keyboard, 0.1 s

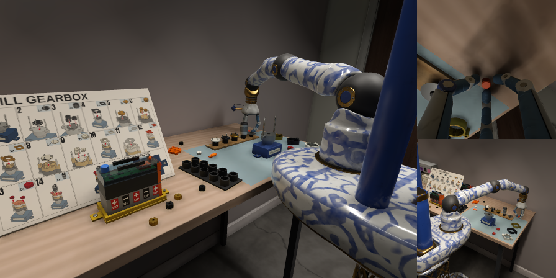R 227 316 1166, 0 100 0, 62 0 78, 28, tips 0 -22 147, 19 11 147, -19 11 147. Base. Camera 332, 1 30 95, 100 -2 0

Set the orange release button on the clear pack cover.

> x7 thumb 0 6 0 index -5 -2 0 middle 5 -3 0
